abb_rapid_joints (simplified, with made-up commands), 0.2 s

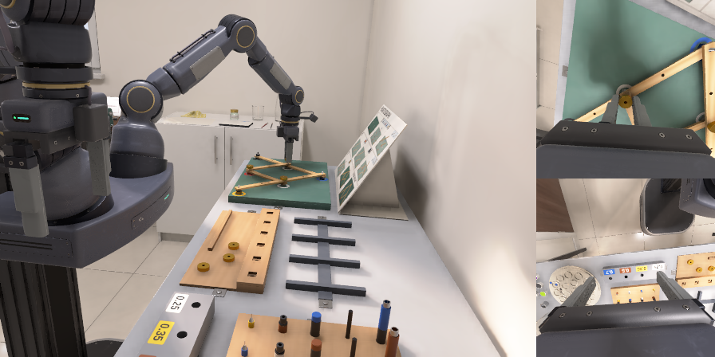R joints 16 -10 -15 113 -21 67 -25, 268 -420 255, 0 0 -100, 0 100 0, 110. L joints 21 45 -37 73 14 53 143, 436 565 64, 0 0 -100, 27 -96 0, 24. Torso joints 530. Base. Camera 543 -799 430, -12 94 -31, 99 14 4
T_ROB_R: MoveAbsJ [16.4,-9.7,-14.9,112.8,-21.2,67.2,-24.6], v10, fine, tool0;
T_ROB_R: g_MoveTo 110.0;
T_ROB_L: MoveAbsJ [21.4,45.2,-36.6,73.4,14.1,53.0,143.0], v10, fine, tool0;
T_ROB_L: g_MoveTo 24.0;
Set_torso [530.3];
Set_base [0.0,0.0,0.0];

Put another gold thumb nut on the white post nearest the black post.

T_ROB_L: MoveAbsJ [21.6,45.5,-36.5,73.5,14.2,52.5,142.8], v30, fine, tool0;
T_ROB_L: g_MoveTo 0.0;
Set_base [0.1,-0.2,0.0];
